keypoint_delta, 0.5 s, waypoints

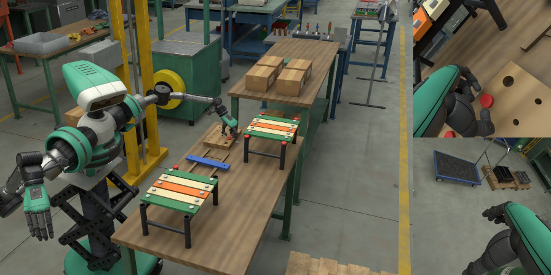R -533 873 1017, 1 100 1, 36 0 -93, 96, tips 15 -12 123, 21 106 124, 4 106 125, -13 107 122, -28 104 102. L 118 1140 2080, 0 100 0, -80 0 60, 21, tips 17 -22 107, 17 -72 108, 6 -44 74, -10 -40 66, -21 -39 60. Base. Camera 1179, -1 48 88, 100 2 0

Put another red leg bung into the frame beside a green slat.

R500500500t500500500 L500510498497500504504500499t500501500i500500500m500500500r500500500l500500500 B500500500
